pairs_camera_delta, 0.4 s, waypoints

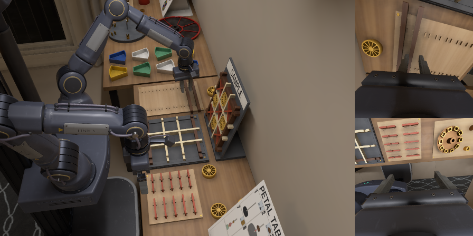R -102 166 1008, 3 70 72, 13 71 -69, 110. L 41 -135 1553, 3 70 72, -97 21 -16, 26. Base. Camera 1073, -3 -70 -72

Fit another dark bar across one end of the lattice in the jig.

R: position x=+0 y=+0 z=+0 | L: position x=+7 y=-13 z=+14 rotation rx=+0.3 ry=+4.8 rz=+4.6 | base forward=+0 left=+0 turn_left=+0.0
